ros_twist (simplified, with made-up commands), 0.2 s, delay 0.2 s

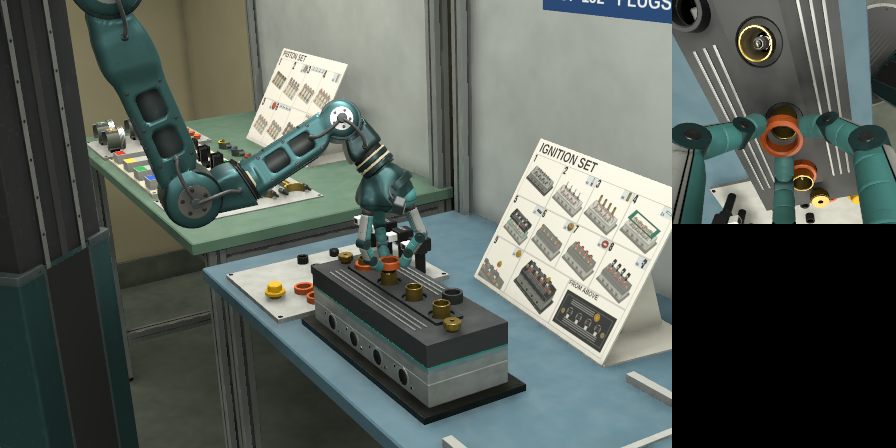R 406 224 150, 1 0 -100, -100 -6 -1, 32, tips 0 -25 152, 20 11 152, -22 13 152. Base. Camera 910 -1139 715, -38 87 -33, 92 38 -6

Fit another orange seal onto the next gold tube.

twist: {linear: {x: 0.001, y: -0.001, z: -0.019}, angular: {x: 0.00, y: 0.00, z: 0.00}}
gripper: {position: 0.017}
thumb: {thumb_x: 0.000, thumb_y: 0.000, thumb_z: 0.000}
index: {index_x: 0.000, index_y: 0.000, index_z: 0.000}
middle: {middle_x: 0.000, middle_y: 0.000, middle_z: 0.000}
cmd_vel: {linear: {x: 0.000, y: 0.000}, angular: {z: 0.00}}
